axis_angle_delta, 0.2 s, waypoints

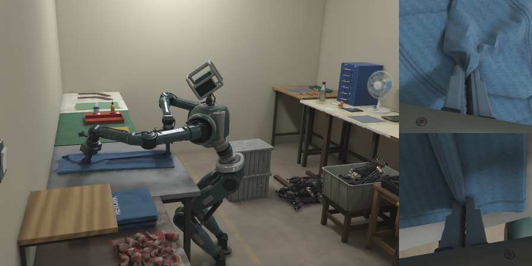R 263 122 827, 1 0 -100, 35 -94 0, 4. L 673 375 839, 36 -20 -91, -52 -86 -1, 5. Base. Camera -256 2297 1639, 14 -95 -29, -99 -15 2

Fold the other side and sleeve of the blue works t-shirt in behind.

right position: 0.0 0.1 -0.2; rotation: 0.46 0.01 0.89 0.1; gripper: 0.2
left position: 0.0 0.0 -0.6; rotation: 0.41 0.86 -0.31 0.8; gripper: 0.2
base: 0.0 0.0 0.0
